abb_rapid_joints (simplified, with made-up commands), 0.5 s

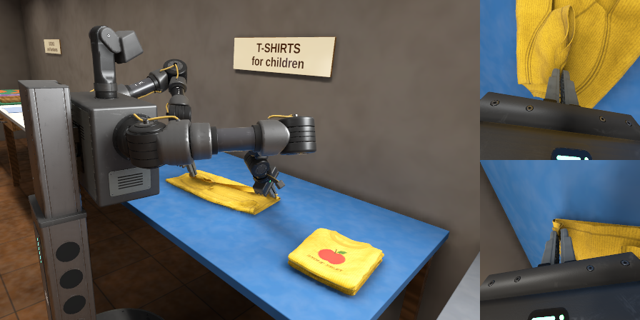R joints 97 35 -114 114 -47 -37 53, 603 -180 39, 62 18 -76, -73 -20 -65, 5. L joints 114 7 -123 135 -70 -18 139, 438 150 52, 37 11 -92, -89 -25 -38, 4. Torso joints 638. Base. Camera -254 -1024 544, 60 74 -30, 79 -62 5
T_ROB_R: MoveAbsJ [97.0,34.9,-113.7,113.9,-46.7,-37.1,53.4], v10, fine, tool0;
T_ROB_R: g_MoveTo 4.9;
T_ROB_L: MoveAbsJ [113.5,6.9,-122.7,135.0,-69.9,-17.6,138.9], v10, fine, tool0;
T_ROB_L: g_MoveTo 4.2;
Set_torso [638.4];
Set_base [0.0,0.0,0.0];

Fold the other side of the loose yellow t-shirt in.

T_ROB_R: MoveAbsJ [96.1,35.5,-113.8,114.6,-45.2,-39.2,52.2], v10, fine, tool0;
T_ROB_R: g_MoveTo 6.7;
T_ROB_L: MoveAbsJ [112.7,5.5,-123.3,135.6,-70.6,-19.3,141.3], v20, fine, tool0;
T_ROB_L: g_MoveTo 5.7;
